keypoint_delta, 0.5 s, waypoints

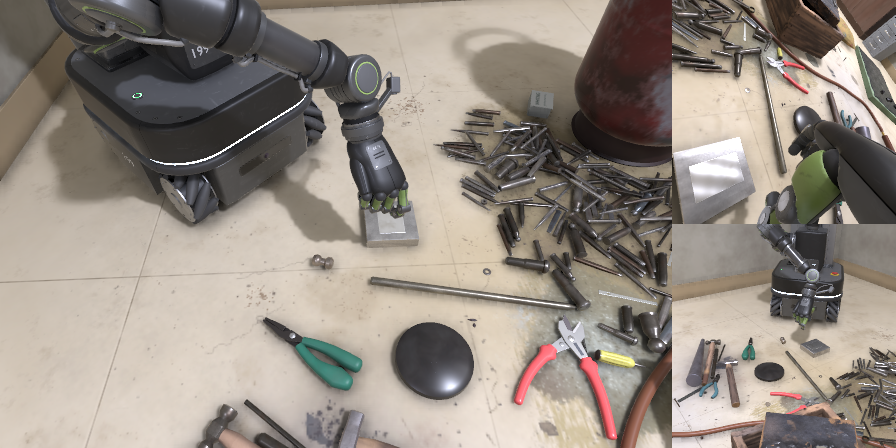R 59 541 495, -12 98 14, 52 18 -83, 36, tips 18 16 101, 19 85 101, 6 50 71, -12 46 63, -26 44 58. Camera 672, -3 77 63, 100 3 0

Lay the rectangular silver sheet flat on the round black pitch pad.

R529534535470500471521500517t500500500i500500500m500500500r500500500l500500500
